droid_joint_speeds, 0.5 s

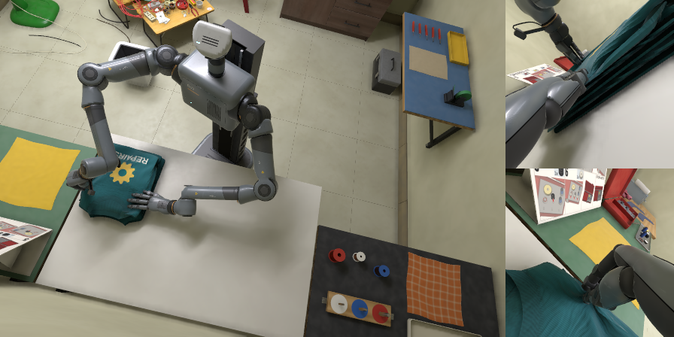R joints 78 55 -92 92 56 -81 118, 666 -249 79, 0 1 -100, 56 -83 -1, 0, tips 12 41 124, 24 50 125, 6 55 127, -13 48 121. L joints 45 53 -73 103 78 -8 -18, 556 3 -9, 21 -42 -88, -38 80 -47, 27, tips 54 -104 73, 33 -143 96, 6 -153 101, -22 -144 97. Torso joints 623. Base. Camera 675 445 1324, -38 -11 -92, -54 83 13

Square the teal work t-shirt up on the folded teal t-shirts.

[0.02, 0.02, 0.02, 0.02, 0.02, -0.03, -0.02, 1.00, 0.000, 0.000, 0.000, 0.000, 0.000, 0.000, 0.000, 0.000, 0.000, 0.000, 0.000, 0.000, 0.00, 0.00, 0.00, 0.00, 0.00, 0.00, 0.00, 0.75, 0.003, 0.000, 0.001, 0.000, 0.000, 0.000, 0.000, 0.000, 0.000, 0.000, 0.000, 0.000, 0.000, 0.000, 0.000, 0.000]
